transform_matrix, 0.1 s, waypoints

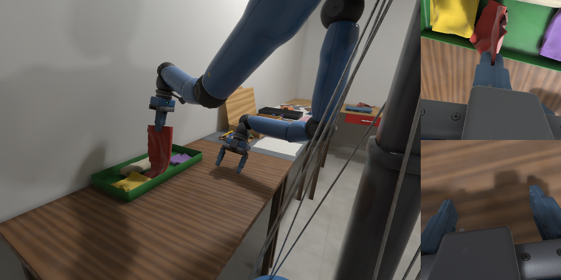R 388 -153 45, 4 62 -79, 100 0 5, 92. L 629 11 207, 5 20 -98, 1 -98 -20, 3. Base. Camera -2 626 456, 50 -80 -32, -84 -54 4
right matrix: -0.033 0.999 0.043 0.388 0.787 -0.001 0.617 -0.153 0.616 0.054 -0.786 0.045; gripper: 0.092
left matrix: 0.999 0.012 0.048 0.629 0.003 -0.981 0.196 0.011 0.050 -0.196 -0.979 0.207; gripper: 0.003
base: 0.000 0.000 0.000

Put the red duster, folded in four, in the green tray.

right matrix: -0.031 0.998 0.046 0.388 0.792 -0.003 0.611 -0.153 0.610 0.056 -0.790 0.045
left matrix: 0.999 0.010 0.049 0.630 0.002 -0.987 0.161 -0.002 0.050 -0.161 -0.986 0.197
